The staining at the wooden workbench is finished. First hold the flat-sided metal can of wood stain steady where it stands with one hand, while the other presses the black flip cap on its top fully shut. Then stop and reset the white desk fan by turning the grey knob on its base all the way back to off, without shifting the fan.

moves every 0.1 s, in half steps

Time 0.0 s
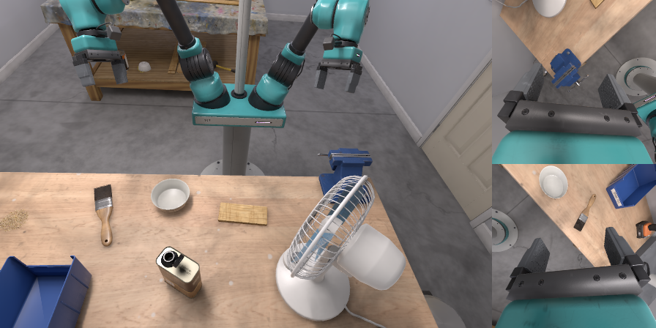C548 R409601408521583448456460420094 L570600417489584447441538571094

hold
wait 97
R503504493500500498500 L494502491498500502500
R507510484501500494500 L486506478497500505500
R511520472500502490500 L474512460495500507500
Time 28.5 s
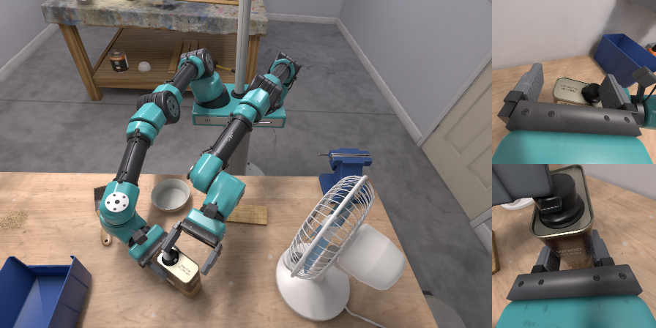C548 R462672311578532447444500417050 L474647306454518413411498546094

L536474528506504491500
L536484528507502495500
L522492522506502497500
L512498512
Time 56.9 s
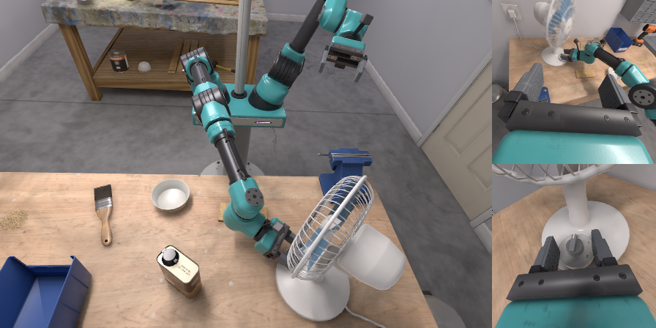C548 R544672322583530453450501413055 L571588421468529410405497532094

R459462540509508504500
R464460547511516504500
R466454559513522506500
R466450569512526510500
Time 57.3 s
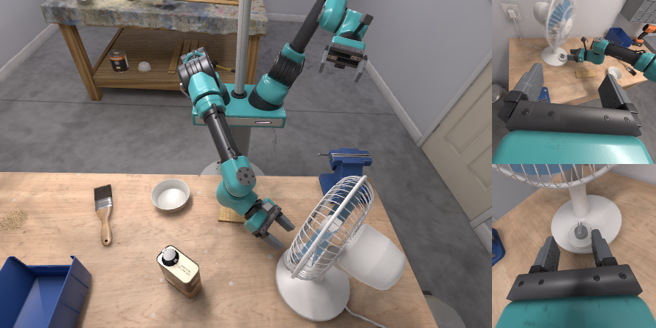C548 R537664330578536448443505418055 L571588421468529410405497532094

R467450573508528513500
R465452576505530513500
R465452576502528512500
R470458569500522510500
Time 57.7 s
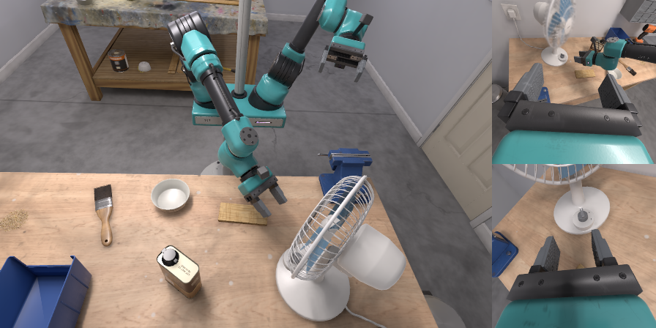C548 R529653346561544435426504433055 L571588421468529410405497532094

R478472549500516510500
R487484531499510506500
R495494515
hold
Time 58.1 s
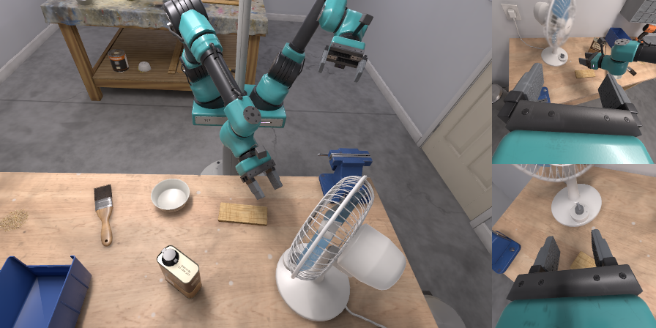C548 R525647356552547428419499441055 L571588421468529410405497532094

hold
hold
hold
hold
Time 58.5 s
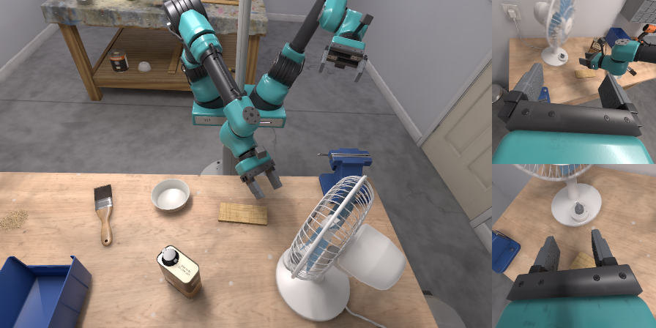C548 R525648356552547429419499441055 L571588421468529410405497532094

hold
hold
hold
hold
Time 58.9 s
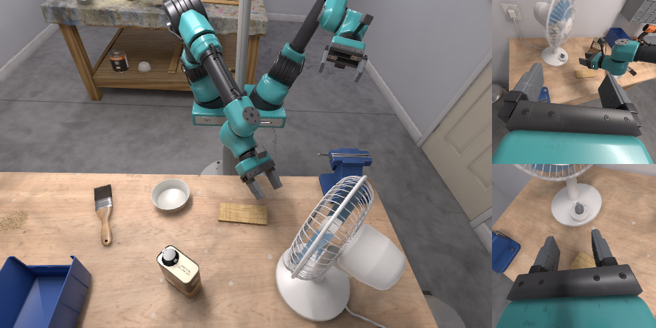C548 R525648356552547429419499441055 L571588421468529410405497532094

hold
hold
hold
hold
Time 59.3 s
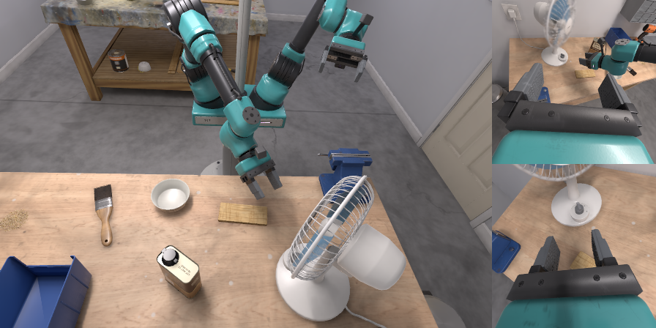C548 R525648356552547429419499441055 L571588421468529410405497532094

hold
hold
hold
hold
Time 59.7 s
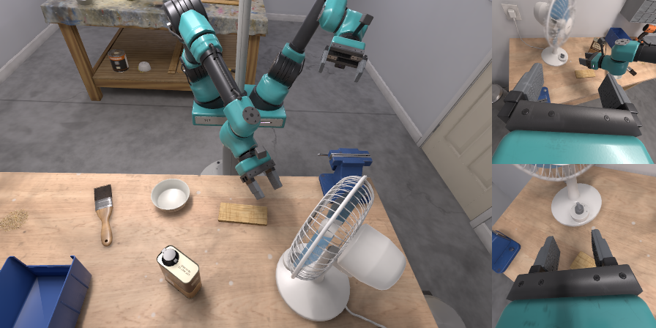C548 R525648356552547429419499441055 L571588421468529410405497532094

hold
hold
hold
hold
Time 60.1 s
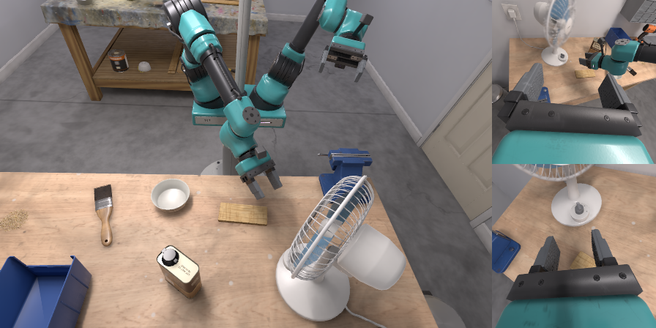C548 R525648356552547429419499441055 L571588421468529410405497532094

hold
hold
hold
hold
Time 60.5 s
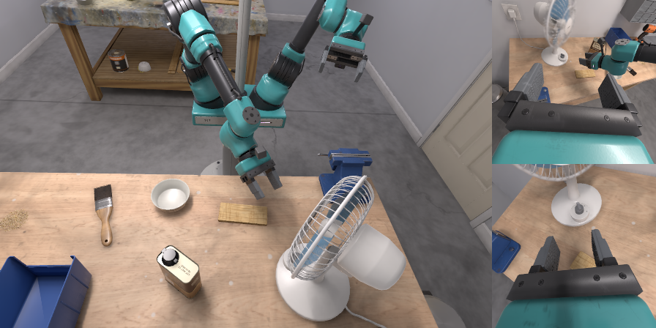C548 R525648356552547429419499441055 L571588421468529410405497532094

done
